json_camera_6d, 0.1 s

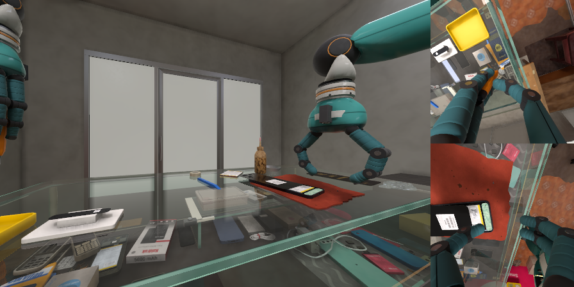R 232 64 283, -2 100 0, 53 1 -85, 56, tips 0 -37 135, 12 36 137, -12 36 136. L -393 -31 254, 7 100 -4, -99 7 13, 0, tips 0 -7 136, 12 -22 156, -12 -15 155. Base. Head -22 0. Camera 113, 0 -100 0
{"right": {"position": [0.232, 0.064, 0.283], "rotation": [0.848, 0.015, 0.530, 0.530, 0.008, -0.848], "gripper": 0.056, "thumb": [0.000, -0.037, 0.135], "index": [0.012, 0.036, 0.137], "middle": [-0.012, 0.036, 0.136]}, "left": {"position": [-0.393, -0.031, 0.254], "rotation": [-0.132, -0.027, -0.991, -0.989, 0.071, 0.130], "gripper": 0.000, "thumb": [0.000, -0.007, 0.136], "index": [0.012, -0.022, 0.156], "middle": [-0.012, -0.015, 0.155]}, "base": [0.000, 0.000, 0.000], "head": [-0.391, 0.001]}

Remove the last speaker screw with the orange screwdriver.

{"right": {"position": [0.238, 0.064, 0.285], "rotation": [0.848, 0.014, 0.529, 0.529, 0.007, -0.848], "gripper": 0.056, "thumb": [0.000, -0.037, 0.135], "index": [0.012, 0.035, 0.137], "middle": [-0.012, 0.036, 0.136]}, "left": {"position": [-0.393, -0.031, 0.255], "rotation": [-0.132, -0.027, -0.991, -0.989, 0.071, 0.130], "gripper": 0.000, "thumb": [0.000, -0.009, 0.136], "index": [0.012, -0.018, 0.154], "middle": [-0.012, -0.014, 0.155]}, "base": [0.001, 0.005, 0.000], "head": [-0.391, 0.000]}
